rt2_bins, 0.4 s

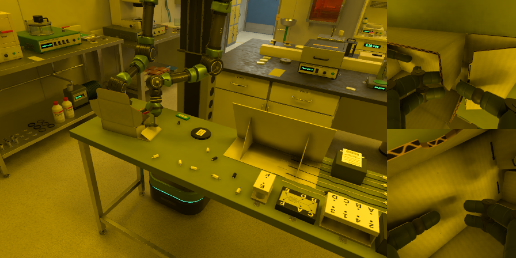R 502 -91 861, 10 42 -90, 19 88 43, 31, tips 0 -24 127, 12 25 130, -12 25 131. L 470 10 889, 35 -39 -85, 1 91 -41, 15, tips 0 15 127, 12 -20 130, -12 -15 129. Base. Camera 1391 813 1608, -75 -41 -52, -50 87 4

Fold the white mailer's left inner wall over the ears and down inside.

0 127 127 128 128 128 128 144 128 128 128 128 128 128 128 128 128 128 130 139 103 146 121 78 128 158 137 128 123 138 128 119 138 128 128 128
